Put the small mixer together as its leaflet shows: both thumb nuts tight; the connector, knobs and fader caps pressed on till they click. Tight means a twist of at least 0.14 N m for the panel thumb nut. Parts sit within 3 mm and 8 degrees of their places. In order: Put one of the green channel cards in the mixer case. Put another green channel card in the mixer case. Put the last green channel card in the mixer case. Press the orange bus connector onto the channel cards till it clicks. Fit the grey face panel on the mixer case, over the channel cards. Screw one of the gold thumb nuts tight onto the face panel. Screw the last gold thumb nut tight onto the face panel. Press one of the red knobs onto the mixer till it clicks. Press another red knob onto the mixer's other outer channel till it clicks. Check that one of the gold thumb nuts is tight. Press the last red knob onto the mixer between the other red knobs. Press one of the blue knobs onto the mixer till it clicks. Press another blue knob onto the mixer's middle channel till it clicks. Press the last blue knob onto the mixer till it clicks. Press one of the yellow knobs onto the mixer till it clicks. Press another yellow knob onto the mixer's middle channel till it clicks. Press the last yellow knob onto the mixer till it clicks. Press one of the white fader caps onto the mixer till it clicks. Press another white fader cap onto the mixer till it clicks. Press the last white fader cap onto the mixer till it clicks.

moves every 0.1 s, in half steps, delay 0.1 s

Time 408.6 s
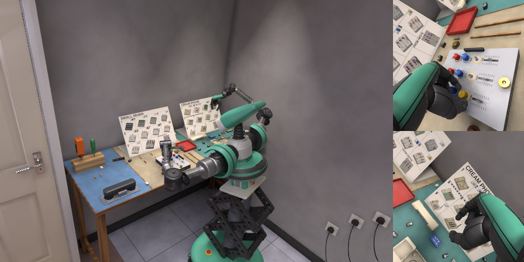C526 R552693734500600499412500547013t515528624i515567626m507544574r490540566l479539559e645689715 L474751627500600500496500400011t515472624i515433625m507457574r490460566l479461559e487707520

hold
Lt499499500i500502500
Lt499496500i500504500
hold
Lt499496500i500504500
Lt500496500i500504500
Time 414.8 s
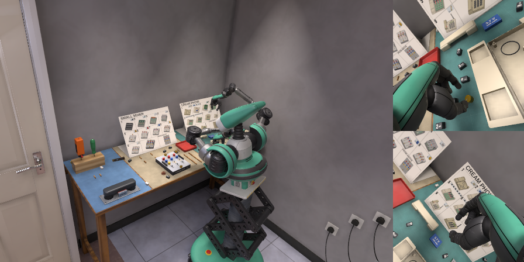C526 R552693734500600499412500547013t515528624i515567626m507544574r490540566l479539559e645690715 L562752690500600500578500438015t515474624i515432625m506456574r490460566l479461559e511697627

L501528494502492499500
L501528497
L500522500
L500514500e500516500
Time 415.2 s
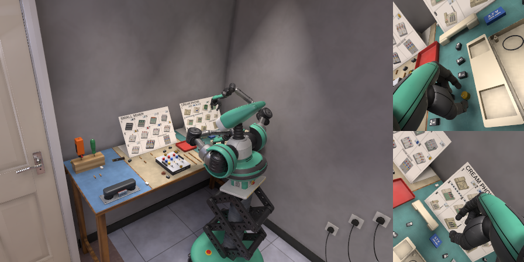C526 R552693734500600499412500547013t515528624i515567626m507544574r490540566l479539559e645690715 L562757689500600500581500441015t515474624i515432625m506456574r490460566l479461559e511700628

Le500514500
hold
hold
hold
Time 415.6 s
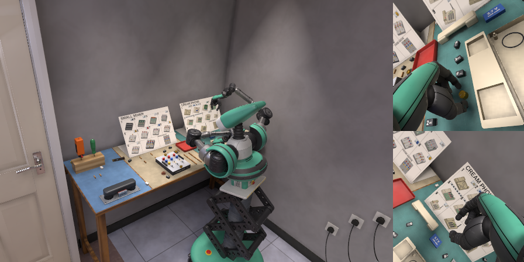C526 R552693734500600499412500547013t515528624i515567626m507544574r490540566l479539559e645689715 L562759689500600501581500441015t515474624i515432625m506456574r490460566l479461559e511702628

Lt500498500i500503500
Lt500496500i500505500
Lt500496500i500505500
Lt500496500i500505500
Lt500496500i500505500
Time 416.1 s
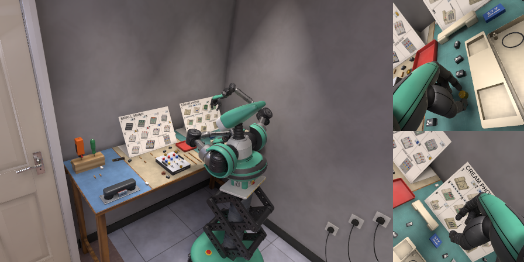C526 R552693734500600499412500547013t515528624i515567626m507544574r490540566l479539559e645689715 L562759689500600501581500441009t515471624i515437625m506456574r490460566l479461559e511702628

Li500505500
Lt500499500i500502500
Lt501497499i501504498m500500499
Lt501492498i501508497m500500497r500500497l500499498
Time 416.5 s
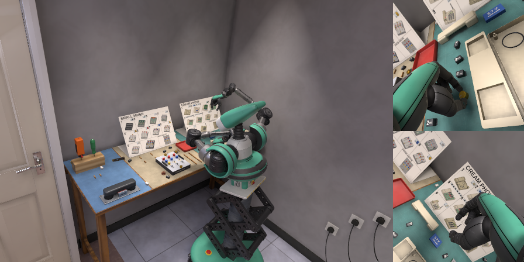C526 R552693734500600499412500547013t515528624i515567626m507544574r490540566l479539559e645689715 L562759689500600501581500441006t515469624i515440626m506456574r490460566l479461559e511702628

Ll501500497
L500498500t501491498i501507498m500500497r500500497l501499497
L500490500m500500497r500500497l501499498
L499476498500502500500m500500497r500500497l500500498
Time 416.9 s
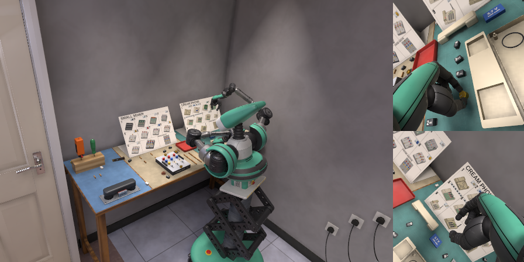C526 R552693734500600499412500547013t515528624i515567626m507544574r490540566l479539559e645689715 L562759689500600500581500441004t515468624i516441625m507456571r490460563l479460556e511702628

L486454490500510500500m500500497r500500497l500500498
L470440479500522500500
L437448458500544500500i501505499m500500497r500499497l500499498
L408470438500566500500m500500497l500499498
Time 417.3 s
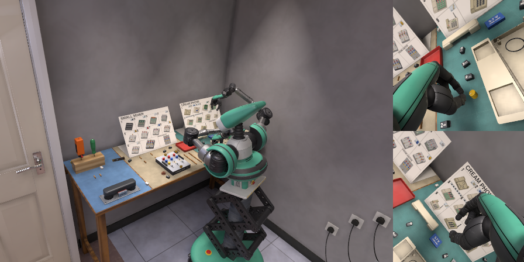C526 R552693735500600499412500547013t515528624i515567626m507544574r490540566l479539559e645689715 L557749685500600500571500429000t516461623i517447623m507456567r491460559l479460553e501698621

L390486426500578500500t499501502i499498502m500501507r500500507l500501506e362492346
L388492423500582500500i499499502
L387494421498582501500t499499501i500500501
L394496425498578501500t500496500i501504500
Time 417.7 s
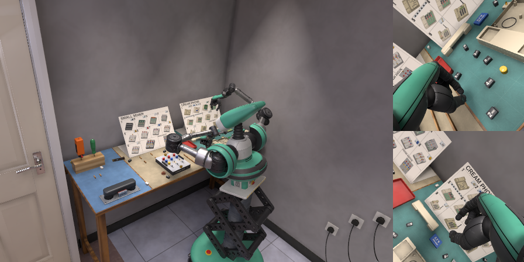C526 R551693734500600499412500547013t515528624i515567626m507544574r490540566l479539559e645690715 L537747672500600500530500404000t515462624i516446626m507457573r491460565l479461559e481697597

L433496453500550500500t500498500i500501500
L475498483t501494498i501506498m500500499r499500499l500500499
Lt501489497i502511496m500500497r500500497l501500497
Lt500495499i500502499r500500497
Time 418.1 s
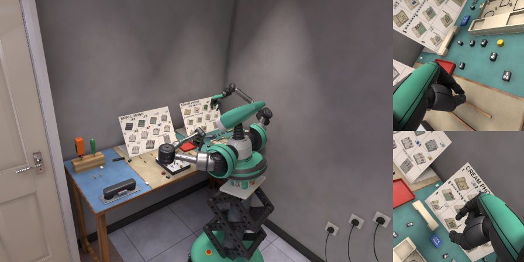C526 R552693734500600500412500547013t515528624i515567626m507544574r490540566l479539559e645689715 L526746663500600501501501400000t515461625i517450625m507457573r490460565l479461559e473701571

Li499500500m500500497r500499498l500499498
Lt500496499i499498501m499500500r500499500l500500501
Lm500500502r500500502l500500502
Lt501492498i501504499m500500502
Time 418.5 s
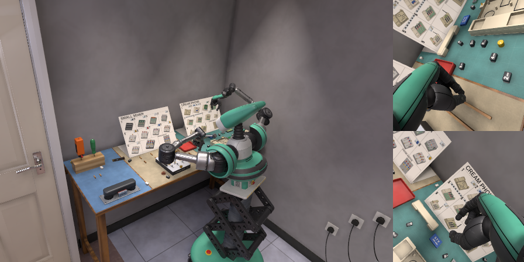C526 R552693734500600500412500547013t515528624i515567626m507544574r490540566l479539559e645689715 L526746664500600500501500400000t514460625i517448626m506457571r490459563l479461557e473701571

Lm500499500r500500499l500500499
L508500505500494500500t501497499i501502499m500500499r500500499l500500499
L517500511500488500500t500507500i499493500m500500501r500500501l500500501
L534498523500472500500t500515500i498485500m500500503
L556498538500458500500t500514500i497480501r500500502l500500502
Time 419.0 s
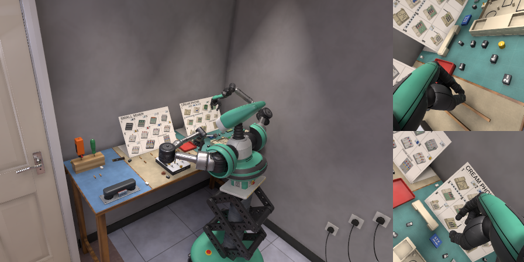C526 R552693734500600500412500547013t515528624i515567626m507544574r490540566l479539559e645689715 L527746665500600500505500400000t515461625i517449626m506456572r490460564l479461558e473701574

L578498554500440500500i499488499
L593500566500426500500e581476669
L602500570500418500500i500500499e613478675
L605500570500418500500e637466657
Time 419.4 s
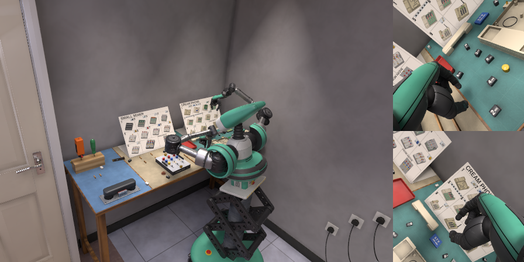C526 R552693734500600500412500547013t515528624i515567626m507544574r490540566l479539559e645689715 L541746675501600500542499409015t515475625i515432626m506456574r490460566l478461559e482698599

L594506561501428502500e636472622
L575514549501440502500t500499500e618490586
L545522528500462500500
L520524513500482500500
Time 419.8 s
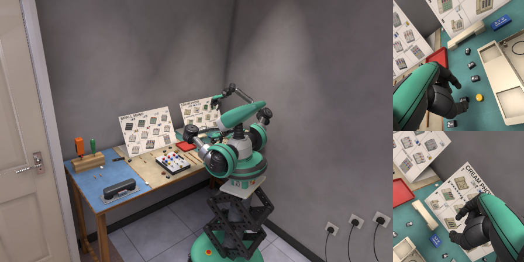C526 R552693735500600499412500547013t515528624i515567626m507544574r490540566l479539559e645689715 L559748687500600500581500441016t515475625i515432625m506456574r490460566l478461559e508693625

L502516503
hold
hold
hold
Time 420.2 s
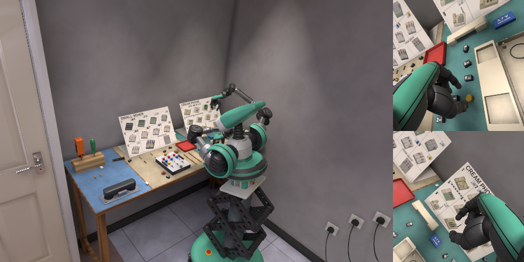C526 R552693734500600499412500547013t515528624i515567626m507544574r490540566l479539559e645689715 L562751689500600500585500448015t515474625i515432625m506456574r490460566l478461559e513695628

L502502499500504500500
L501508497500508500500
L500518496500512500500
L500526496500514500500
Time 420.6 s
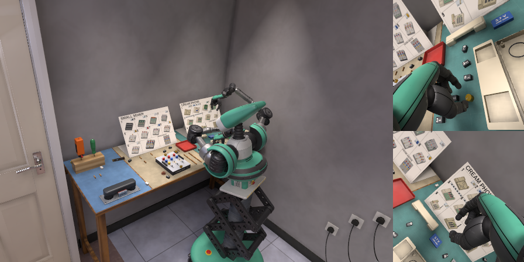C526 R552693734500600499412500547013t515528624i515567626m507544574r490540566l479539559e645689715 L562752689500600500584500446015t515474625i515432625m506456574r490460566l478461559e512695628

L501530497500512500500e488524496
L501530497e492536498
L500524500e496530500
L500514500
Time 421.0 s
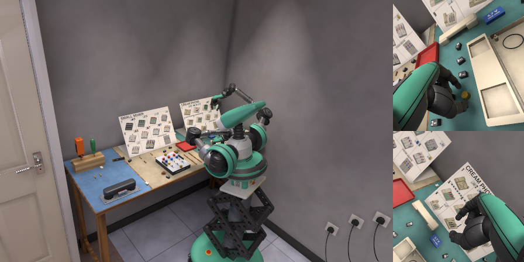C526 R552693734500600499412500547013t515528624i515567626m507544574r490540566l479539559e645689715 L562757688500600500580500440015t515474625i515432625m506456574r490460566l478461559e510700627

L500506500
hold
hold
hold
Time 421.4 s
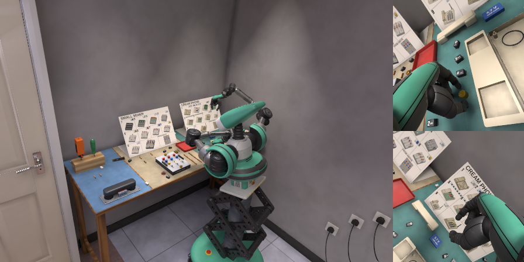C526 R552693734500600500412500547013t515528624i515567626m507544574r490540566l479539559e645690715 L562759688500600500580500440015t515474625i515432625m506456574r490460566l478461559e510702627

L500500500t500493499i500504500
hold
Li500504500
Lt500497500i500505500
Lt500497500
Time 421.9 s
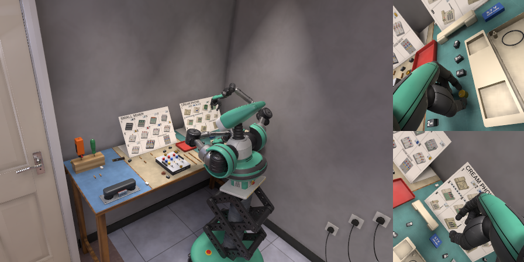C526 R552693734500600499412500547013t515528624i515567626m507544574r490540566l479539559e645690715 L562759688500600500580500440007t515468624i515436625m506456574r490460566l478461559e510702627

Li500506500
Lt500499499i500504499
Lt501494498i501507497m500500497r500500498l501500498
L500494500t501493498i501507497r500500497
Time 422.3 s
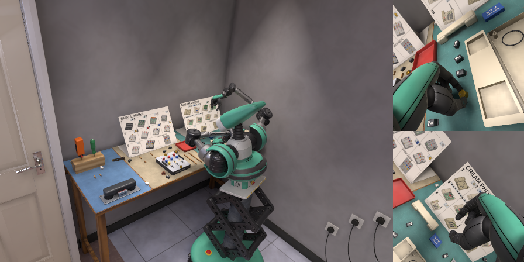C526 R552693734500600499412500547013t515528624i515567626m507544574r490540566l479539559e645690715 L562759688500600500580500440005t515468624i515439626m506456574r490460566l478461559e510702627

L500482500t501491498i501507498m500500497l501500497
L494464494500504500500m500500497r500500497
L481446486500514500500m500500497r500500497l500500498
L454444470500532500500i501508498m500500497l500500498
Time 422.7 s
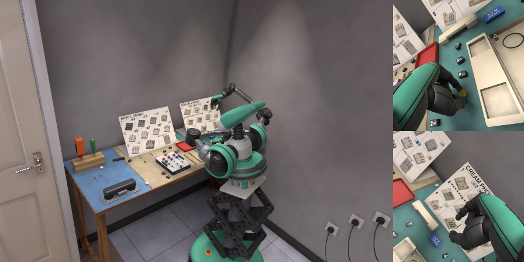C526 R552693734500600499412500547013t515528624i515567626m507544574r490540566l479539559e645690715 L561756688500600500579500439004t515466624i515439625m506456571r491460563l479461556e509700627

L421458448500556500500m500500497r500500497l500500498
L398478430500572500500m500500497l500499498e362488361
L388490423500580500500m500500497r499499497l500499498e369500327
L388492423500582500500e392512308
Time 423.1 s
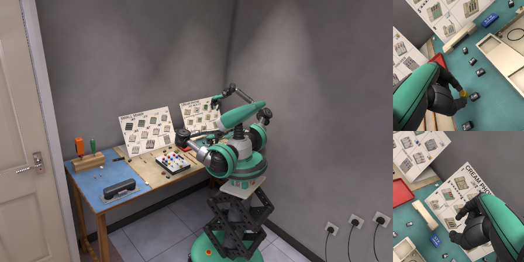C526 R552693735500600499412500547013t515528624i515567626m507544574r490540566l479539559e645690715 L548748679500600500554500416004t515466624i515440626m507456567r491460559l479460554e490696610

L388494423499582498500m500500497l500499498e423524300
L392496425497580499500e454522308
L395494430500576500500m500499498r500499499l500499499
L402494433500574500500
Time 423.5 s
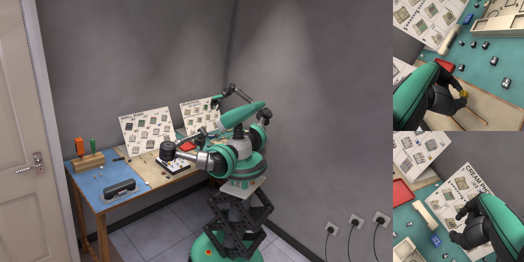C526 R552693734500600499412500547013t515528624i515567626m507544574r490540566l479539559e645690715 L526746663500600500501500400004t515466624i515440626m507456563r490459557l478459552e473700571

L403498434499572498500
L401496435499572498500r500498499
L397496433499574498500
L395496430497576499500
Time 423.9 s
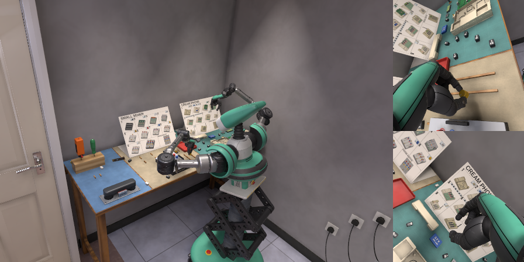C526 R552693734500600499412500547013t515528624i515567626m507544574r490540566l479539559e645689715 L506745650499600501452500412004t515466624i515440626m507455563r490458556l478458551e474704548

L405496435497570499500
L422496446498560497500
L444498462498544497500
L463498476497528499500
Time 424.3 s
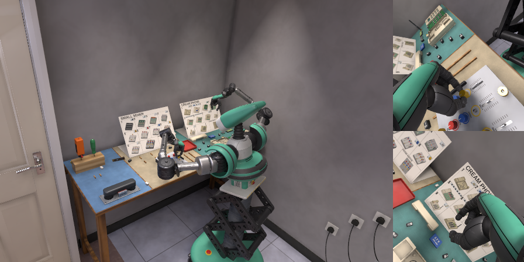C526 R552693734500600499412500547013t515528624i515567626m507544574r490540566l479539559e645689715 L487744637500600502417501444004t515466624i515440626m507455563r490457556l478458551e475707544

L482500488496514500500
L495498496497506499500
Le498492504
hold
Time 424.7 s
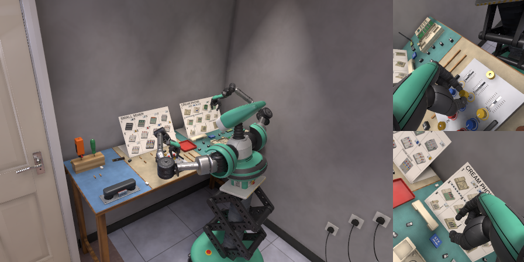C526 R552693734500600499412500547013t515528624i515567626m507544574r490540566l479539559e645689715 L482744634500600501411501455004t515466624i515440626m507455563r490457556l478458551e475707546

hold
hold
L499506498500504500500
L499514498500508500500
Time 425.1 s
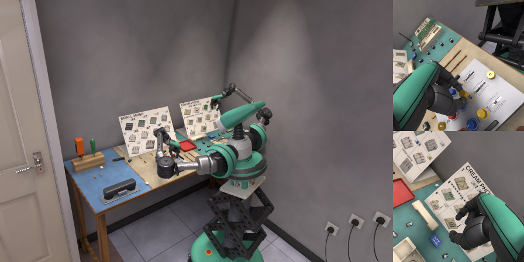C526 R552693734500600500412500547013t515528624i515567626m507544574r490540566l479539559e645690715 L482744634501600500410501456004t515466624i515440626m507455563r490457556l478458551e475706546

L499518498500508500500
L499516498
L500510500
L501506502
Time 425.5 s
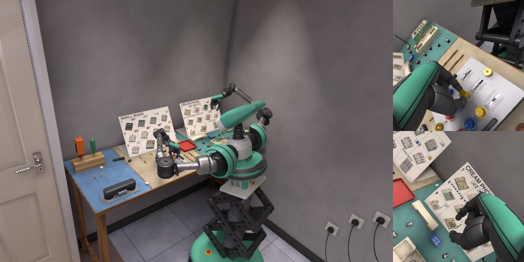C526 R552693734500600499412500547013t515528624i515567626m507544574r490540566l479539559e645690715 L482747634501600500409501460004t515466624i515440626m507455563r490457556l478458551e475708546

L501504502
L499506503
L499506503
hold
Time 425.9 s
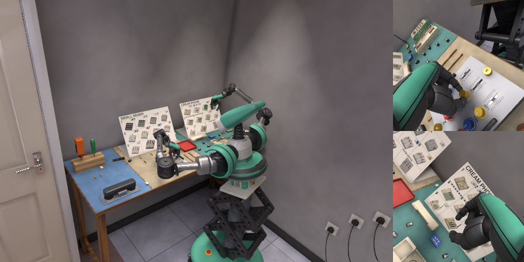C526 R552693734500600499412500547013t515528624i515567626m507544574r490540566l479539559e645690715 L482748634501600500409501459004t515466624i515440626m507455563r490457556l478458551e475708547

L502506499
L502508499
L499508498
L499506498
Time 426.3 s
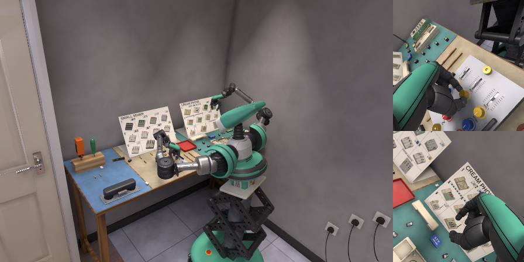C526 R552693734500600499412500547013t515528624i515567626m507544574r490540566l479539559e645690715 L482750635500600500409501459004t515466624i515440626m507455563r490457556l478458551e475709547

hold
hold
hold
Lt500496499i501504499
